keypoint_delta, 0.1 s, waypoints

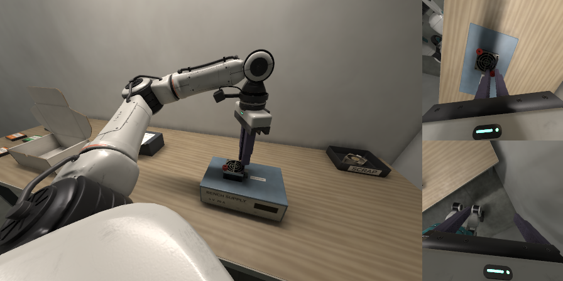R 448 95 -156, 0 100 0, 58 0 -81, 128. L 104 273 354, 0 100 0, -15 0 99, 14. Base. Head 54 30. Camera 401, 0 50 86, 100 0 0

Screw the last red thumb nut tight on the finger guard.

R500500501 L500499501502500487497500513 B500500500 E499500
